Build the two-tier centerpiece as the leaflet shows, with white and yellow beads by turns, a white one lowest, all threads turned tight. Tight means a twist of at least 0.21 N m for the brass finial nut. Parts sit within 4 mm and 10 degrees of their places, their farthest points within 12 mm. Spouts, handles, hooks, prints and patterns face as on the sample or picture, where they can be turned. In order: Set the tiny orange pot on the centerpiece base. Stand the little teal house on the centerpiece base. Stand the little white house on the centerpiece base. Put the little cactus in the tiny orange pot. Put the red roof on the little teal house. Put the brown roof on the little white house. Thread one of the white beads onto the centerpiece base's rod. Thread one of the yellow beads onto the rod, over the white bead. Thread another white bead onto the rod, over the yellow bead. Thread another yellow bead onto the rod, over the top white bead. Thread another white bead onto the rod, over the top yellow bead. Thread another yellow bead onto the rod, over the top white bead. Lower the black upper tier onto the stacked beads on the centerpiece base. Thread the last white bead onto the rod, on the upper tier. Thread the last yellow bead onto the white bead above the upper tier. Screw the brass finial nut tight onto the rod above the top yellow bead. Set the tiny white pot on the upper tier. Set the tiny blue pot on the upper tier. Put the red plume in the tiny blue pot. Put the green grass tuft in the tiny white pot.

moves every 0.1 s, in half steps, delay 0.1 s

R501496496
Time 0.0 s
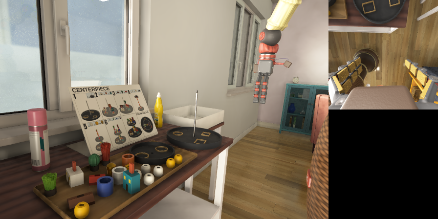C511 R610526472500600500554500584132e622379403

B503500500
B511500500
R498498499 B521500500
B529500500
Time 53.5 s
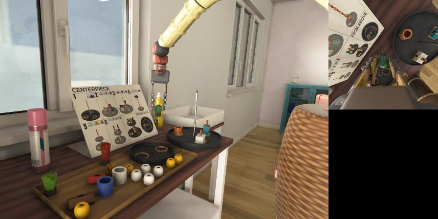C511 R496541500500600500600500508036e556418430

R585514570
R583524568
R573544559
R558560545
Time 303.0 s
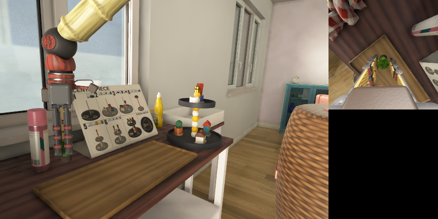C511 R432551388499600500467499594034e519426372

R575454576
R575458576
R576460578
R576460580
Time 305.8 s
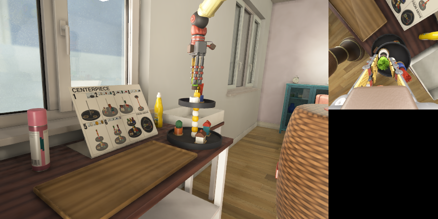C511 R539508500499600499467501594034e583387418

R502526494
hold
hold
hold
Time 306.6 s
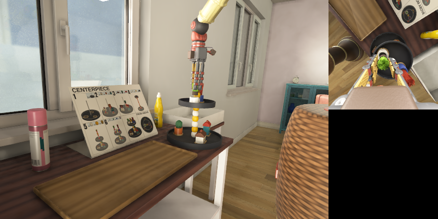C511 R539513500500600500467500594034e583390420

hold
hold
hold
R499504496
R498512493
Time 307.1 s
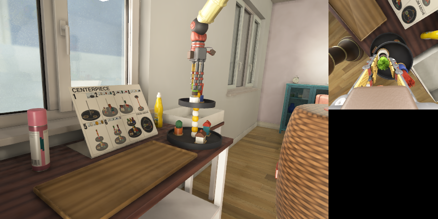C511 R539513500500600500467500594034e582390420

R500518494
R501518496
R501516496
R501514496
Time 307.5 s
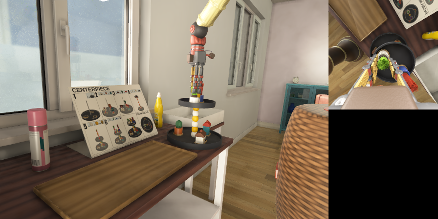C511 R538517499500600500467500594034e582391421

R501508496
hold
hold
hold
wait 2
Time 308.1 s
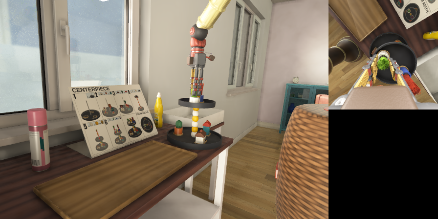C511 R538520499500600500467500594034e581392422

hold
R503494497
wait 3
R499496498500500500511
hold
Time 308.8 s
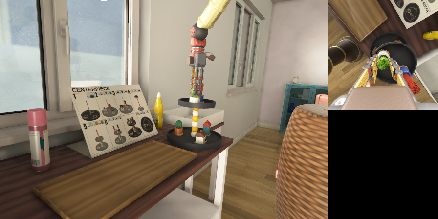C511 R538520499500600500467500594034e581392422

R501496496
hold
hold
hold
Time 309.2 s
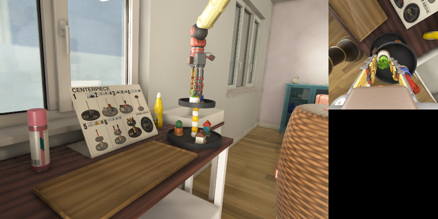C511 R538520499500600500467500594045e581392422

hold
hold
R501480498
R501460498
R501436496
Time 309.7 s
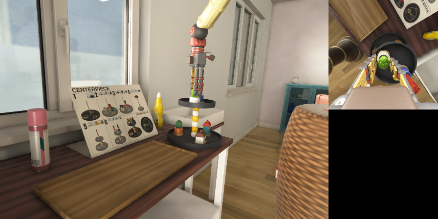C511 R538519499500600499467500594045e581392421

R502424492
R509426484
R519436468500500500540
R531446446500500500540
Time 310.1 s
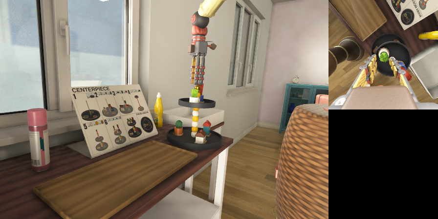C511 R539505498500600500467500594045e584386416

R538450434500500500540
R535460439499500498540
R524472457499500498540
R510486478498500499540
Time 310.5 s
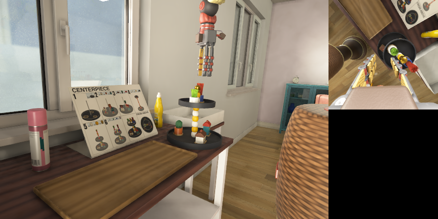C511 R546495486500600501467499594053e591376404

R502496494498500499540
R500498500500500500540
R502496499500500500540
R503494495500500500540
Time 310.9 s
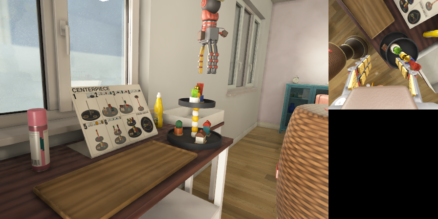C511 R547494484500600500467500594083e592375402

R502494494500500500536
hold
R501498498
hold
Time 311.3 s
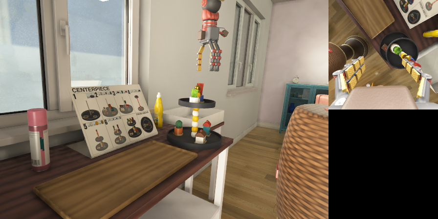C511 R547494484500600500467500594122e592375402

hold
hold
hold
hold
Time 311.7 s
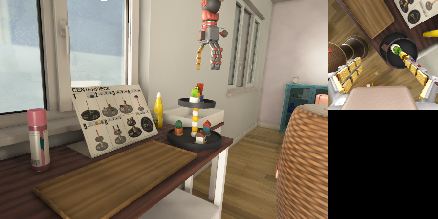C511 R547494484500600500467500594132e592375402

hold
hold
hold
hold
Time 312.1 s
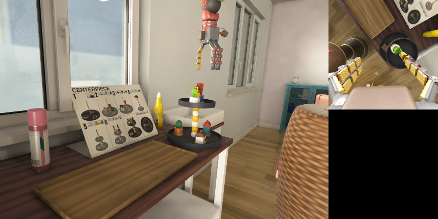C511 R547494484500600500467500594132e592375402

hold
hold
hold
hold
